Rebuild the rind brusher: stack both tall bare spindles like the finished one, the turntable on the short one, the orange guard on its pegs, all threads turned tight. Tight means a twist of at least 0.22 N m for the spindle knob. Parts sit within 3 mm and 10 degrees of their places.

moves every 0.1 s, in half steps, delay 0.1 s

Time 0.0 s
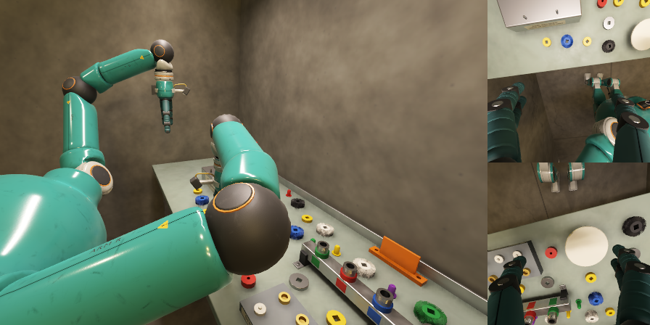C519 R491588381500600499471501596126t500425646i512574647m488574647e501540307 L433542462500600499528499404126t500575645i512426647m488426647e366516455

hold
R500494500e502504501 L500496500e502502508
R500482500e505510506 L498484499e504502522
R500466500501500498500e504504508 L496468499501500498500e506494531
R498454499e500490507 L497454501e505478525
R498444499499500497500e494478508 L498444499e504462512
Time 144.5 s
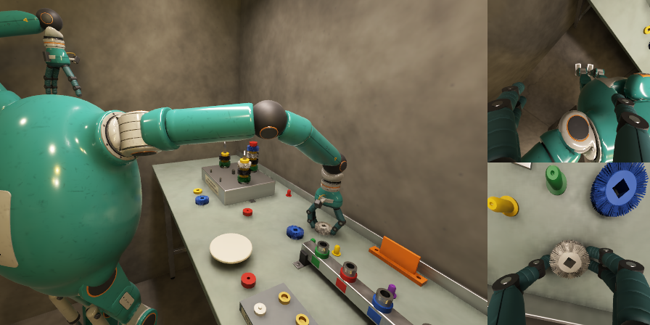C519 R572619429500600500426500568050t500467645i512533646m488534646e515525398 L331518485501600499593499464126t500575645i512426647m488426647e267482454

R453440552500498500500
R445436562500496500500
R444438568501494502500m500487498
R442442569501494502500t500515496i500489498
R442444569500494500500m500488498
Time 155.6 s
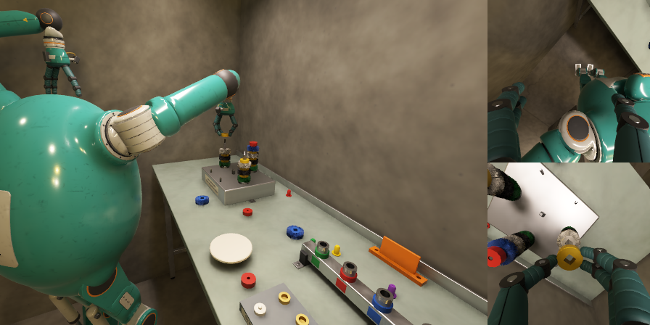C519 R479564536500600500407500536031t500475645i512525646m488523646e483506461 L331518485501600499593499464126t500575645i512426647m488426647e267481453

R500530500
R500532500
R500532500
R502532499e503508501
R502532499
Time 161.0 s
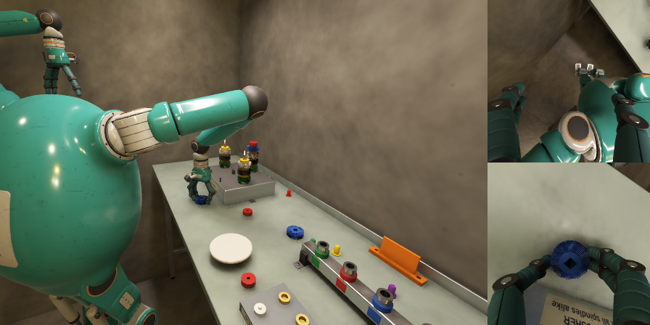C519 R460621473500600500416500554050t500467645i512534646m488534646e507518435 L331518485501600499593499464126t500575645i512426647m488426647e267481453

R505464516500496500500t500516496
R507432529500492500500i500485497m500485497e492458488
R513410537499490498500i500486498e490450485
R515402548500488500500m500486498e491454482
R515406552500488500500e491462489
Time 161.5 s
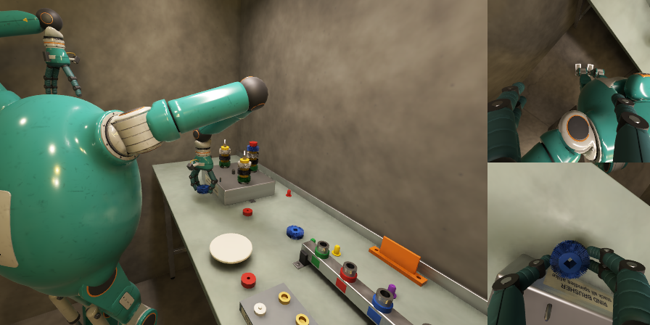C519 R462608479501600500413501550050t500467645i512534646m488534646e506510432 L331518485501600499593499464126t500575645i512426647m488426647e267481453

R519408557500490500500e487468499
R522414562498490501500t500515496e485474510
R522414569500488500500
R521422572500488500500t500515497
R524426577500488500500i500487498
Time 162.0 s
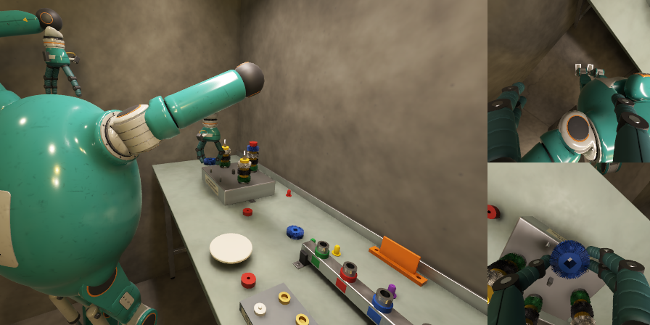C519 R467583495500600500408500540050t500467645i512534646m488534647e502502433 L331518485501600499593499464126t500575645i512426647m488426647e267481453

R527430581499488498500
R527438585501488497500e466492554
R529448591502490499500e460496560
R531466594502490499500t500515497i500488498m500488498e455510570
R531484594502488499500e451524575
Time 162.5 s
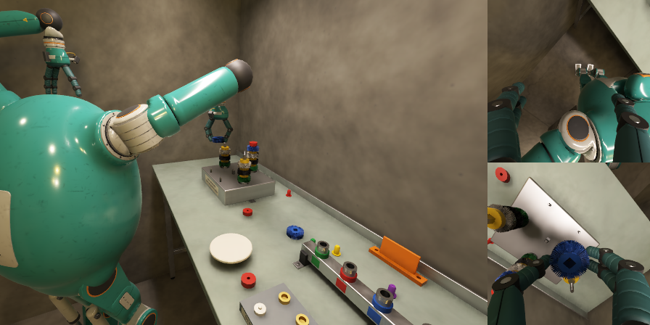C519 R474565518500600500405500530050t500466645i512533647m488533647e494500446 L331518485500600499593499464126t500575645i512426647m488426647e267482454

R526498576502492499500e458526564
R519508550500496500500e468524545
R511508524502498499500
hold
hold
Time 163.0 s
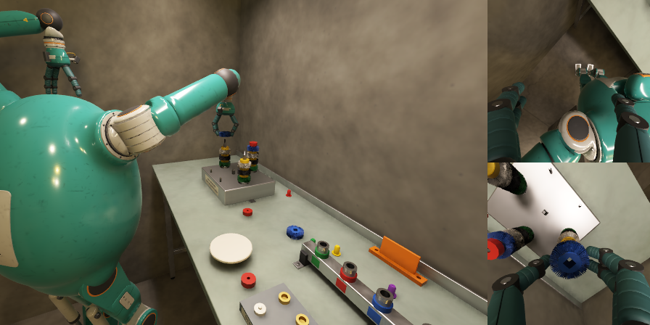C519 R479563536500600500403500523050t500466645i512533647m488533647e484505461 L331518485501600500593499464126t500575645i512426647m488426647e267481453

hold
hold
hold
R501498502
hold
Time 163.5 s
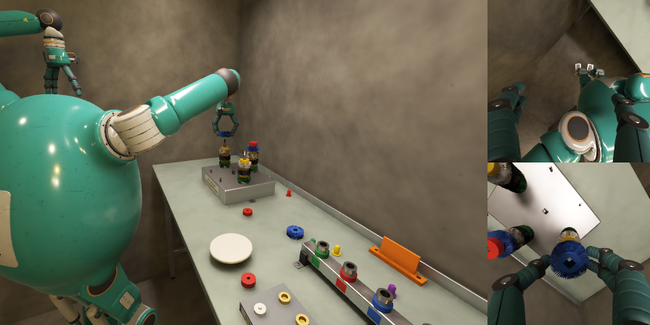C519 R479564535500600500403500523050t500466645i512533647m488533647e484506460 L331518485501600499593499464126t500575645i512426647m488426647e267481453

hold
hold
R500514500
R498526501
R499532503
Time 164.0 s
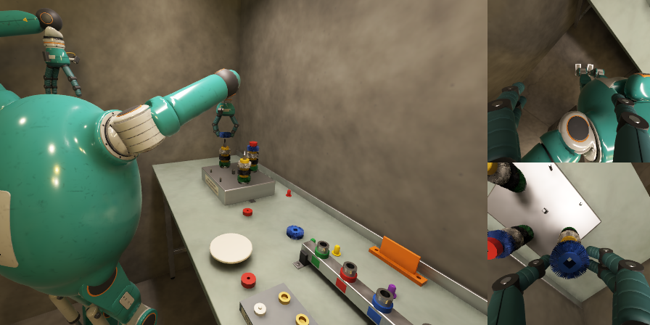C519 R479566536500600500403500523050t500466645i512533647m488533647e484506461 L331518485501600499593499464126t500575645i512426647m488426647e267481453

R499532503
R500536500
R500534500
R502532499
R500526500t500511498i500491499m500491499
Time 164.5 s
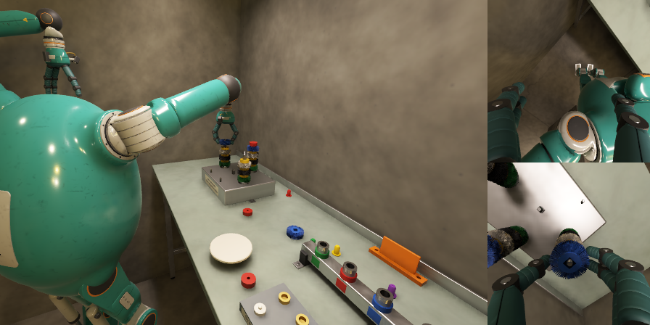C519 R479575536500600500403500523050t500466645i512533647m488533647e485510461 L331518485501600499593499464126t500575645i512426647m488426647e267481453

R500514500t500504500i500497500m500497500
Rt500499500i500501500m500501500
Rt500498500i500502500m500502500
Rt500497500i500503500m500503500
Rt500496500i500504500m500504500
Rt500494500i500506500m500506500
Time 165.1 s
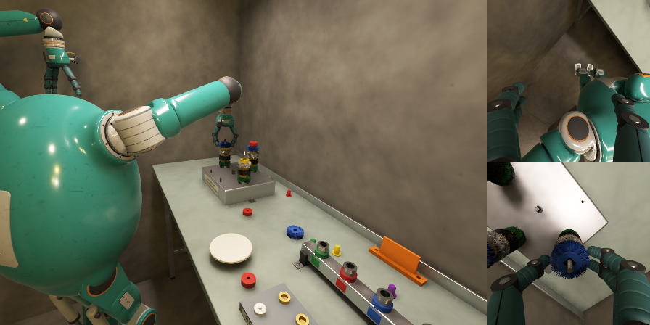C519 R479577536500600501403500523056t500463646i512536647m488536647e486512461 L331518485501600499593499464126t500575645i512426647m488426647e267481453

Ri500504500m500504500
Rt500497500
R500496500t500505500i500495500m500495500
R500482500t500505500i500495500
R502464499500498500500t500505500i500495500e493478497
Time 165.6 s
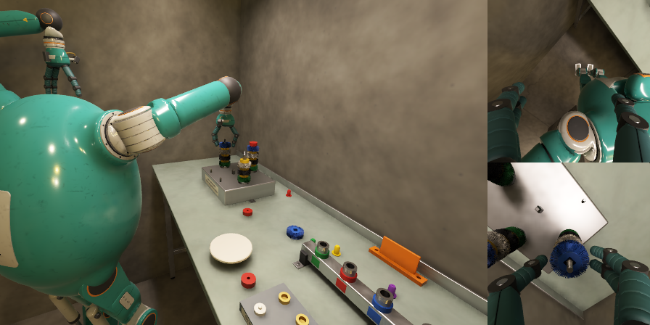C519 R479576536500600500403500523061t500460646i512539647m488538647e486512461 L331518485501600499593499464126t500575645i512426647m488426647e267481453

R504438488500496500500i500498500
R509422470500496500500t500509499i500493499m500494499
R516434441500496500500t500503499i500497499m500497499
R527460418497496499500t500508499i500493499m500493499
R531482405498494501500t500497500i500501500m500501500e552474411
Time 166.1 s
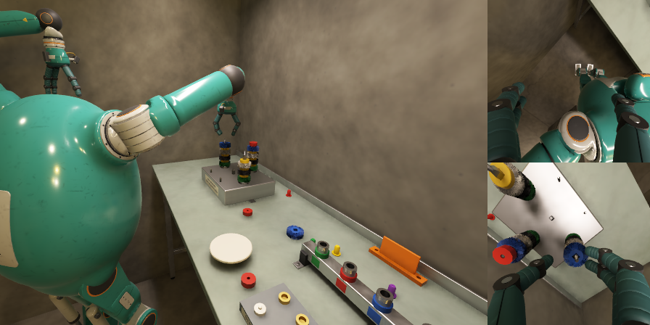C519 R482561527500600501402500520047t500468645i512532646m488532646e489503454 L331518485501600499593499464126t500575645i512426647m488426647e267481453

R531496401t500497501
R529508399500496500500
R531516401497496499500
R532518403497496499500
R532520403498496501500
